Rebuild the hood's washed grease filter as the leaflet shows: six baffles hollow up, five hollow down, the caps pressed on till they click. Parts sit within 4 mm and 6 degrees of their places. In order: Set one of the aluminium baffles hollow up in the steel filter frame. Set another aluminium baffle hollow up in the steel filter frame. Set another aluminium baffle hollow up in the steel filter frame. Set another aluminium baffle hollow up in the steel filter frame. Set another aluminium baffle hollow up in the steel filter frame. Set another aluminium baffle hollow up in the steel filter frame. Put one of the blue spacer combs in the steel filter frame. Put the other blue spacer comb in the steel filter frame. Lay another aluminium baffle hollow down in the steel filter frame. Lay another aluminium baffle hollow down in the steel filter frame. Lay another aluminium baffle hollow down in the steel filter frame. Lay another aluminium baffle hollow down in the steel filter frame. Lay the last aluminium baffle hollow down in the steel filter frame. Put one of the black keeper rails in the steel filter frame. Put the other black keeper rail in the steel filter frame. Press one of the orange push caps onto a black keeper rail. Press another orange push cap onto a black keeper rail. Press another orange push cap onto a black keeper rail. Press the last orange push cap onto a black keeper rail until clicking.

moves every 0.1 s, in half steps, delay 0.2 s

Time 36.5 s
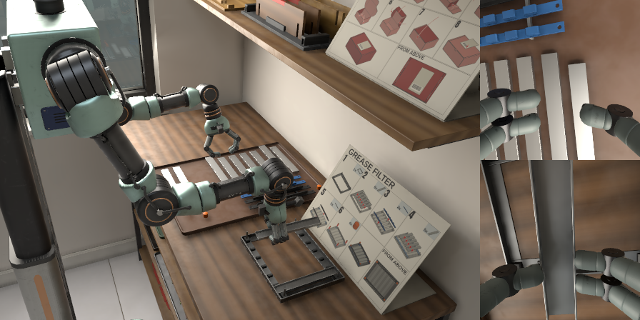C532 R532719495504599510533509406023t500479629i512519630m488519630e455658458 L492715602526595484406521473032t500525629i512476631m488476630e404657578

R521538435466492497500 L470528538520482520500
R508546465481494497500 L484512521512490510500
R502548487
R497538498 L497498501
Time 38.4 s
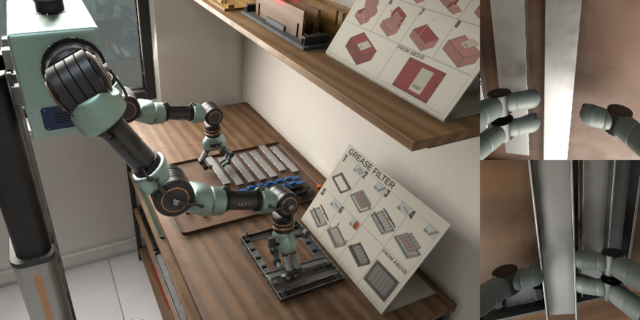C532 R539737477507598480540479411023t500479629i512519630m488519630e464653462 L484737612508600503409508460032t500525629i512476631m488476630e410654578

R500504500503500495500 L485502493
R497506498502500494500 L479500491501500503500
R497506498502500494500 L476502489498500506500
R496504499503500495500 L484504492496500509500
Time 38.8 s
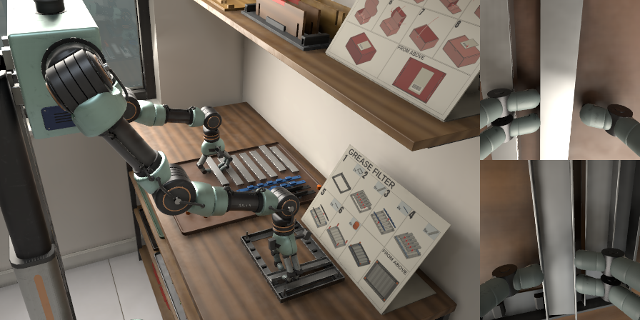C532 R540739478510598481539479411023t500479629i512519630m488519630e464653462 L482740611507600503409508460032t500525629i512476631m488476630e409655577

L492506497494500513500
hold
hold
hold
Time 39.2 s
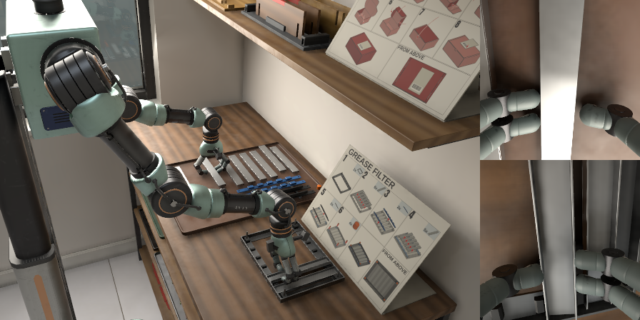C532 R539740478512598483539479410023t500479629i512519630m488519630e462654462 L480741610500600500409500459032t500525629i512476630m488476630e412654578

Li500499501m500499501
Rt500505498i500494497m500496499 Lt500496501i500503501m500503501
Rt500502500i500498499m500498500 Li500504500m500504500
Rt500499500i500501500m500501500 Lt500496500i500505500m500505500
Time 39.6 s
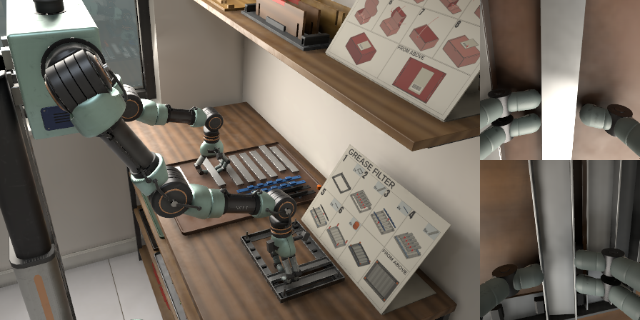C532 R539740478512598483539479410023t500479629i512519630m488519630e462654462 L480741610500600500409500459032t500525629i512476630m488476630e412653579

Rt500498500i500502500m500502500 Lt500497500i500505500m500505500
Rt500497500i500503500m500503500 Lt500501500i500501500m500501500
Rt500497500i500503500m500503500 Lt500498498i500502499m500502499
Lt500495497i500504498m500504498
